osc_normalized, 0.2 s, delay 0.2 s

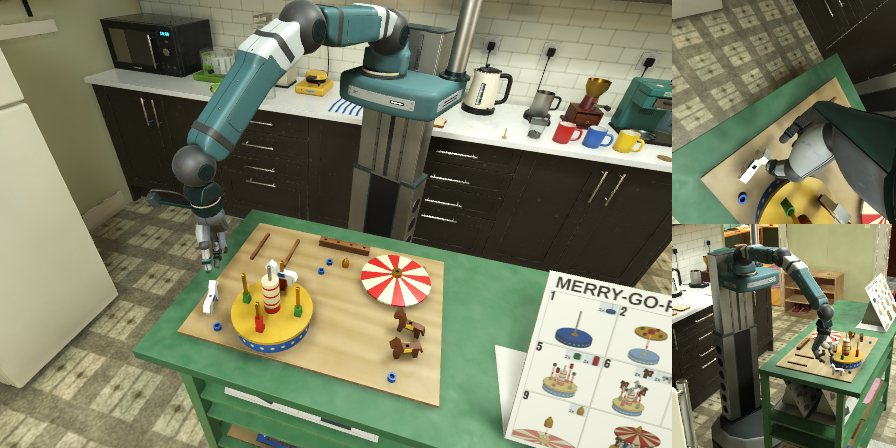R 703 -21 991, 41 34 -84, -72 -45 -53, 19, tips 15 23 124, 15 71 125, 6 44 74. Base. Camera 1016 509 1543, -67 -44 -60, -58 81 5

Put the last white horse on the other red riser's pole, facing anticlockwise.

[0.036, 0.037, -0.085, 0.001, 0.002, 0.016, 0.56, 0.000, 0.000, 0.000, 0.000, 0.000, 0.000, 0.000, 0.000, 0.000, 0.000, 0.000, 0.000]
